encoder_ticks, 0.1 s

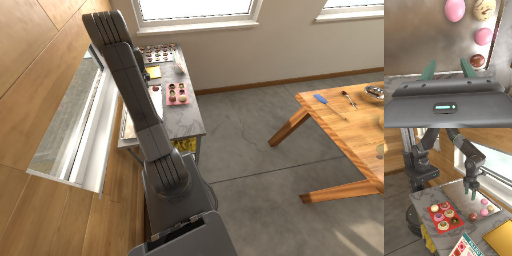R joints -5 55 63 0 62 -72, 684 -11 89, -1 0 -100, 97 -23 -1, 62. Torso joints 462. Base. Camera -101 -26 692, 52 -21 -83, -37 -93 0
1991,2679,2761,2046,2755,1232,62,462,0,0,2048

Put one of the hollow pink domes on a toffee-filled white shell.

1948,2710,2698,2049,2786,1274,62,462,0,0,2048
